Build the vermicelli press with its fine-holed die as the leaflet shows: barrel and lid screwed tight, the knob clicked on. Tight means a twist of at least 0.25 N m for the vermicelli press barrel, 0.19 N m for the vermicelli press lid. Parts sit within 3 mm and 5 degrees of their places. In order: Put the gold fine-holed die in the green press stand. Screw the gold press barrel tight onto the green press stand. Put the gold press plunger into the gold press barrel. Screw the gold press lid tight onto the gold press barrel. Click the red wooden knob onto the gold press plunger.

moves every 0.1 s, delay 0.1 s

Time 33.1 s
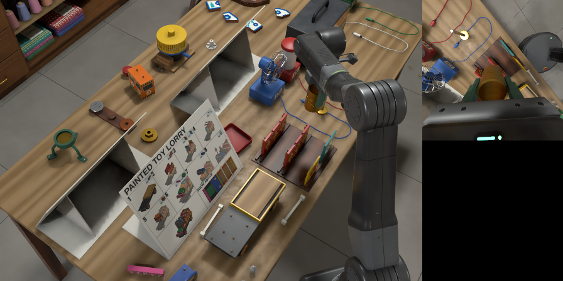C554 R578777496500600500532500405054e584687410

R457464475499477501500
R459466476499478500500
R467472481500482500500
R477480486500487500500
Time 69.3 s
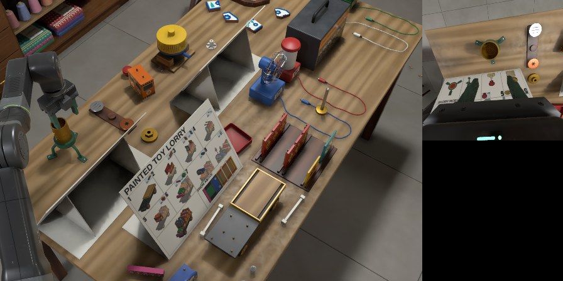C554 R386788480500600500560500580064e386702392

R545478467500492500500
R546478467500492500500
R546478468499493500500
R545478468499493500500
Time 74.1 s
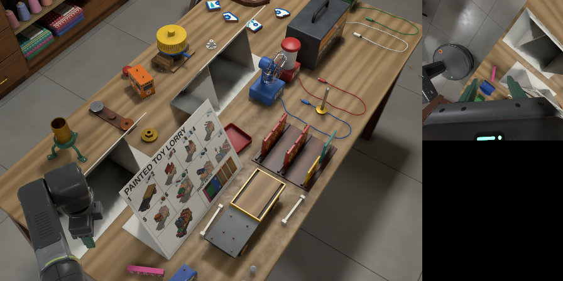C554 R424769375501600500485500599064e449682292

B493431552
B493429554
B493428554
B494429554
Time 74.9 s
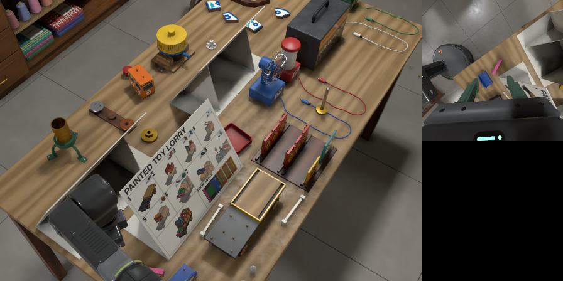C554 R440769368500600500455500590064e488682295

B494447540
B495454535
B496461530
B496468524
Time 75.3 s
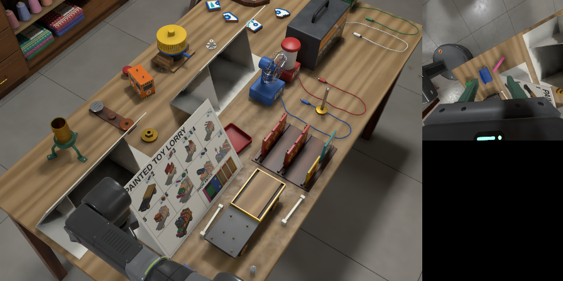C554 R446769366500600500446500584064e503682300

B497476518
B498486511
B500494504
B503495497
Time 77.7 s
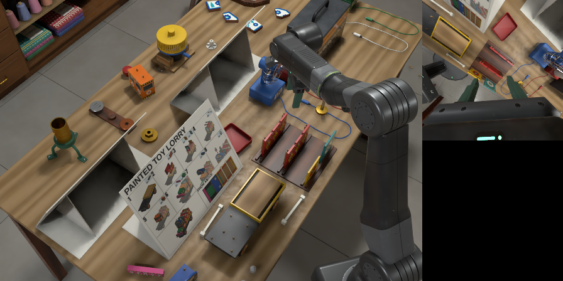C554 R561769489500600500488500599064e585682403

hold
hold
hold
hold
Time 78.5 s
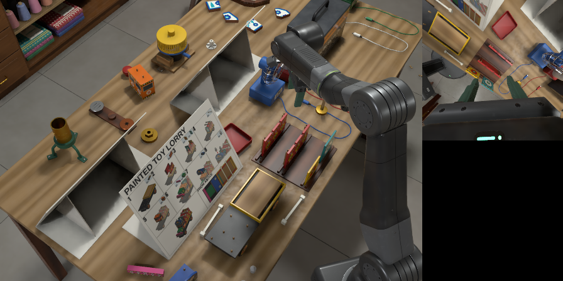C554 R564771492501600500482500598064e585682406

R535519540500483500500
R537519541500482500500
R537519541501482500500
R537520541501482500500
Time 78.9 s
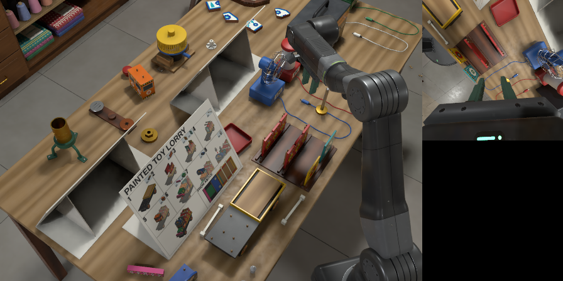C554 R579779510500600500458501591036e588691420

R537520540501482500500
R536521540500482500500
R535524539500482500500
R532530536501482500500
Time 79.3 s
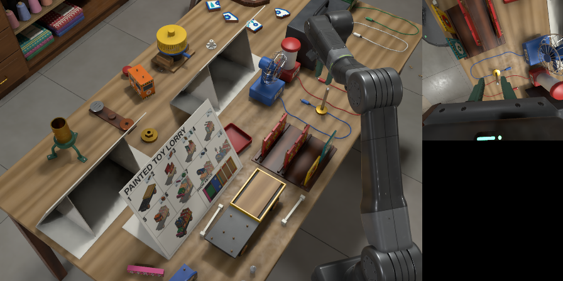C554 R594788527500600500435500576036e593703436

R527534530501483500500
R517532519501486500500
R508527509501490500500
R503514502501495499500
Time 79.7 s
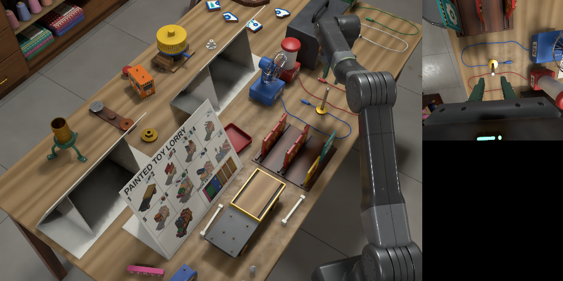C554 R604801538500600500421500561036e598719448

hold
hold
hold
hold
R499499499
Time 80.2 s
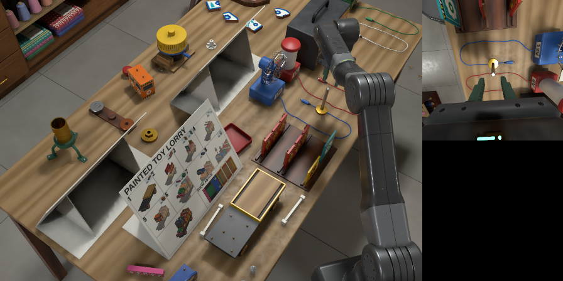C554 R605805539501600500418500557036e598721449

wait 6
R499512498
R499524498
R499531499
R500529499
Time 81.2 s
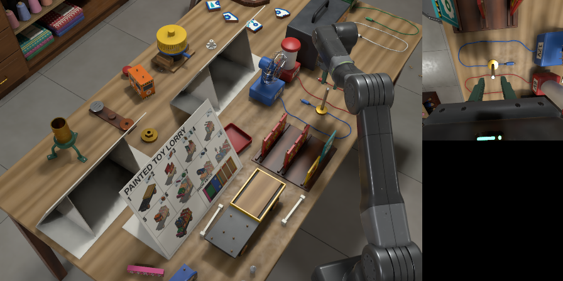C554 R604810538501600500418500557036e598722450

R500526498
R499520499
R499511499
R500504499
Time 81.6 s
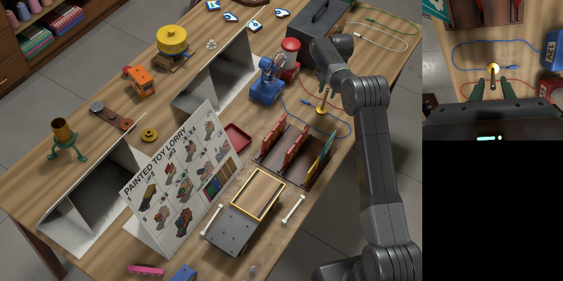C554 R604821539501600500418500557036e597727453

hold
hold
R500499499500500500464
hold
hold
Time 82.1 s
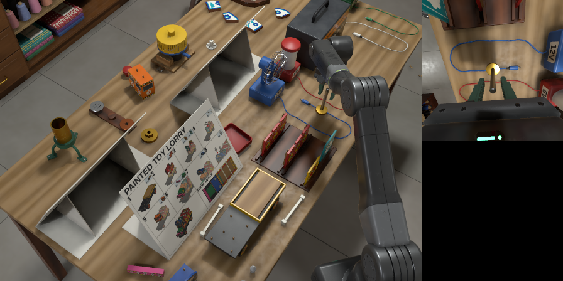C554 R604822538501600500418500557036e597728453

hold
hold
hold
hold
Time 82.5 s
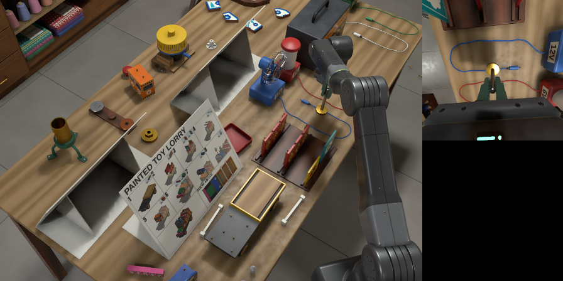C554 R604823538500600500418500557012e597728453

hold
R500480499500498500500
R500460499500495500500
R499444498501491500500
R498441494500487500500
R495440486500485500500
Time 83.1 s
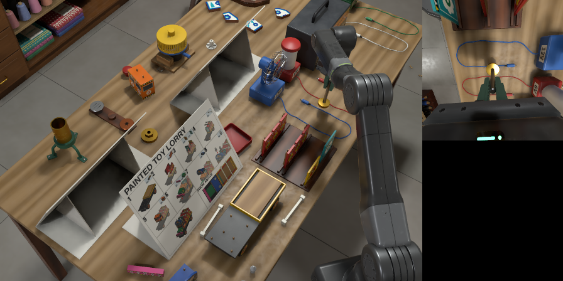C554 R604809538500600501414500551012e598722450

R492444478500485500500
R489448470500485500500
R487451465500485500500
R485453461500485500500
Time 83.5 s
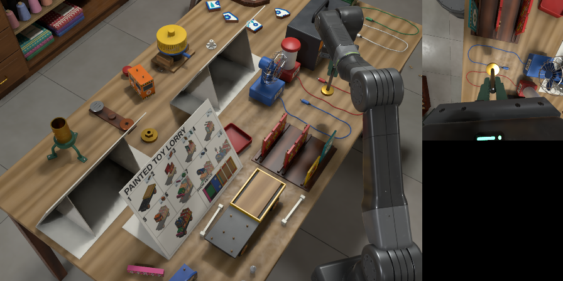C554 R601786530500600501405500531012e597707439

R485455460500486500500
R485456459500486500500
R485456459499485500500
R485457459499485500500
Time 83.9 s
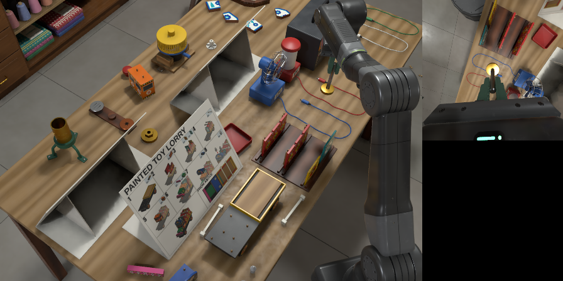C554 R595767514500600501401500510012e596691422

R486460462500486500500
R489467468500489500500
R492476477500492500500
R496488488
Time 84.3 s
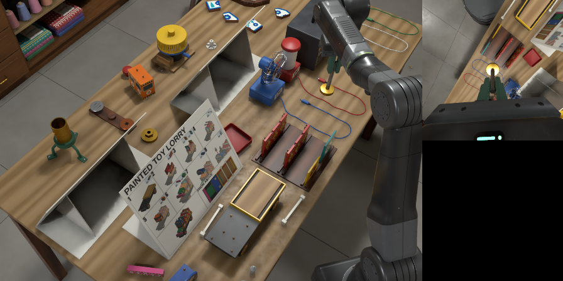C554 R589750498500600501400500490012e596681406

R498495496
R500499499499499500500
hold
hold
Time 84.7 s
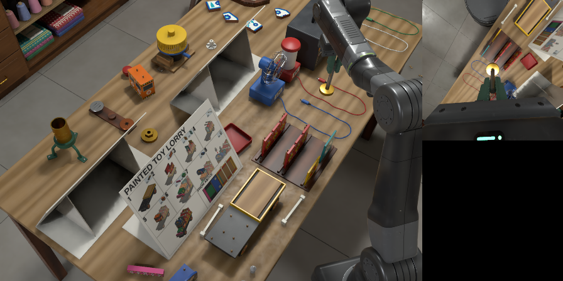C554 R588747496500600501401500486012e596679404

hold
hold
B498502500
B494507500
B488514500
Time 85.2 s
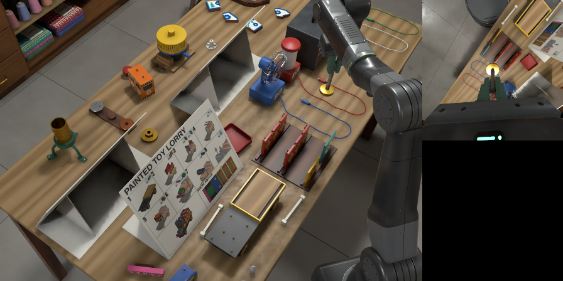C554 R588747496500600500401500486012e596679403

B482521499
B476528499
B470534499
B465540499
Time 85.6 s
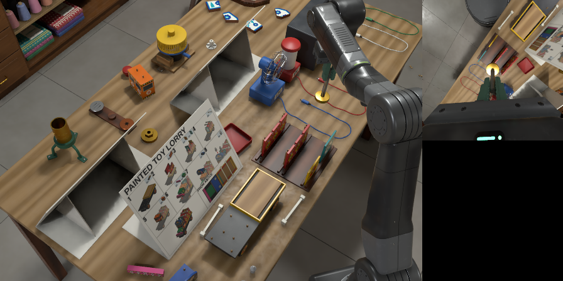C554 R583748488500600500401500486012e590679394

B461545499
B458548499
B456550499
B455552499
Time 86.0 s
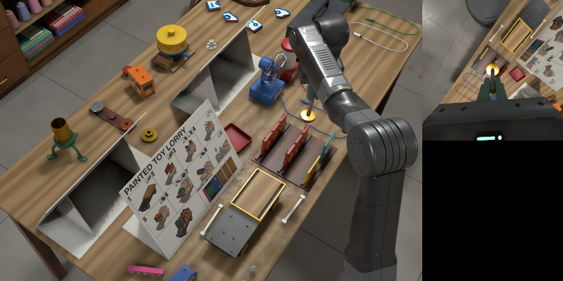C554 R568747466500600500401500486012e576679374

B454554499
B454553499
B456551499
B458548499
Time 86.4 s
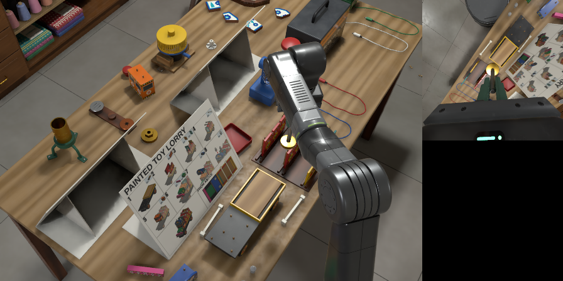C554 R551747442500600500401500486012e558679350

B461545499
B465541499
R501498499 B470535500
B475529500
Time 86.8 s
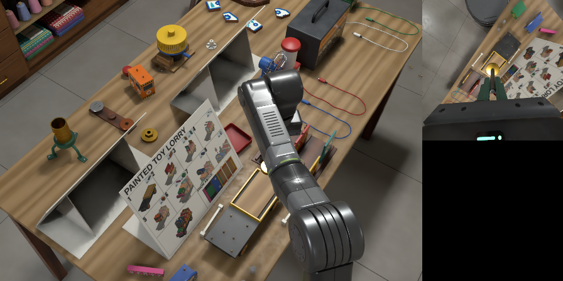C554 R536747422500600500401500487012e543679330

B480522500
B487515499
B493508499
B497506497
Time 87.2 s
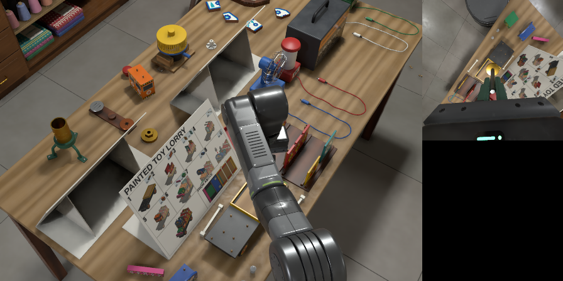C554 R528747411500600500401500487012e536679319

B496512490
B492524479
B487537469
R497497496501500500500 B484548462
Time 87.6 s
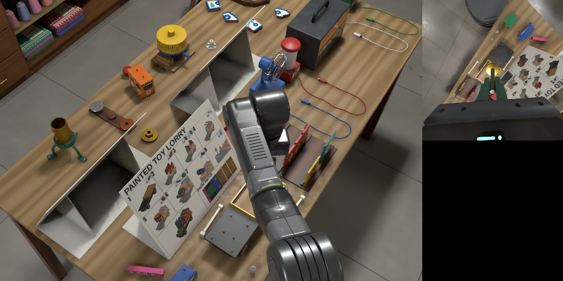C554 R529748409500600500401500490012e533679316

B482555456
B481559451
B480561449
B481560450
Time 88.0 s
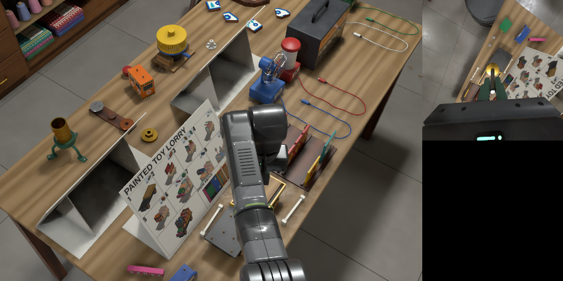C554 R527747400500600500400500501012e520679306

B482556454
B484549459
B487539467
B490528476
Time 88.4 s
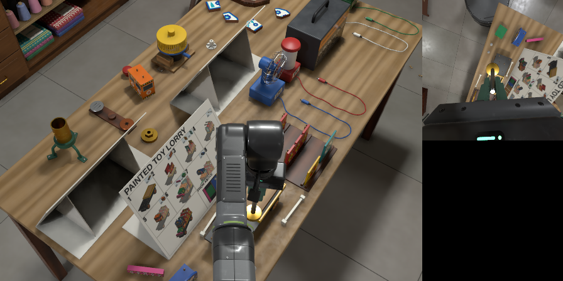C554 R524747388500600500401500516012e505679298

B494516486
B498506495
B500503499
B500506498
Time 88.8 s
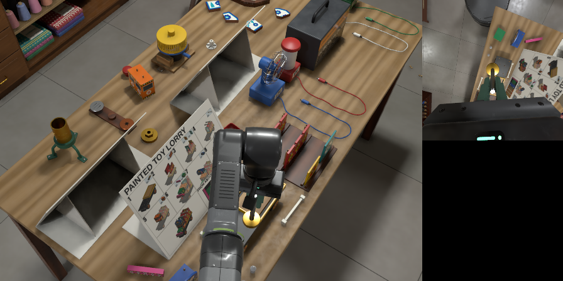C554 R524747384500600500402500521012e500679295

B500510496
B500514494
B499518492
B499522490
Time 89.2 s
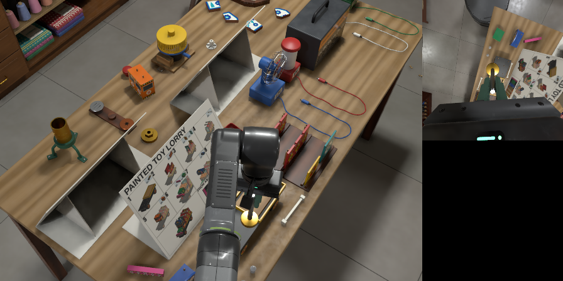C554 R522747385500600500402500522012e497679295

B499525489
B500529488
B500532486
B499535484
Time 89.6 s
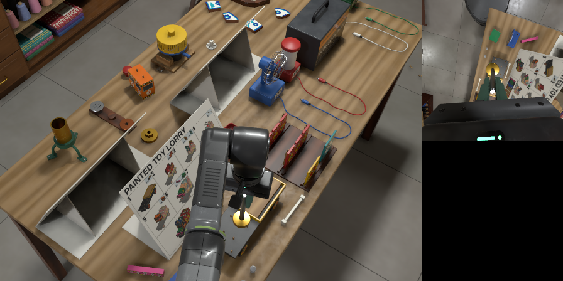C554 R517747384500600500403500525012e488679296

B499539483
B499542482
B499545481
B499548479
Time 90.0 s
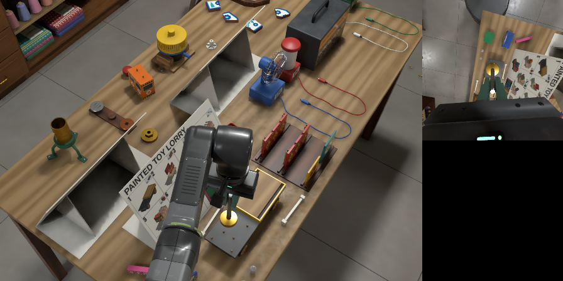C554 R508747385500600500405500530012e475679298

B500551477
B500554476
B499557476
B499559475
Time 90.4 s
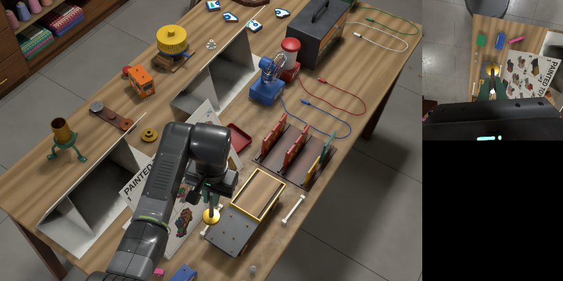C554 R497747386500600500407500536012e459679302

B499561473
B500563472
B500566471
B500568470
